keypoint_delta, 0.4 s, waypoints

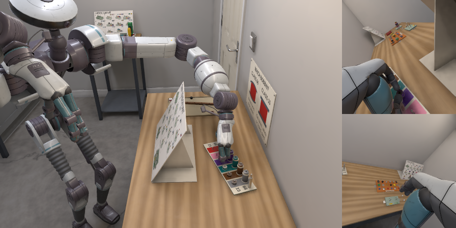R -295 374 576, 0 100 0, 77 0 -64, 119, tips 21 -14 152, 30 130 154, 6 130 155. L 192 808 908, 0 100 -6, 2 6 100, 3, tips 24 -41 133, 27 -74 135, 9 -55 84. Base. Camera 1643, -2 53 85, 100 4 0

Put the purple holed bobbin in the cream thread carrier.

Ri500500500m500500500 L500508501501499496501500505t500497499i500501499m500500500 B500500500
